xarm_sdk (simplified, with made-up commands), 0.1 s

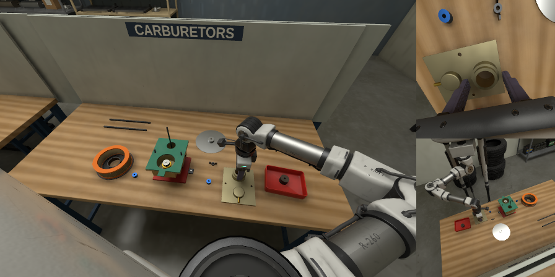R 637 85 52, 0 0 -100, 95 33 0, 62. Base. Head 26 47. Camera 242 35 640, 61 30 -73, 44 -90 0
arm.set_servo_cartesian([637.2, 84.9, 52.0, 179.8, 0.0, 109.1])
arm.set_gripper_position(476)
base.move(0.0, 0.0, 0.0)
head.move(25.8, 46.9)

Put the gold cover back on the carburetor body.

arm.set_servo_cartesian([637.1, 84.9, 42.0, 179.7, 0.0, 109.1])
base.move(0.0, -0.1, 0.0)
head.move(25.9, 46.9)
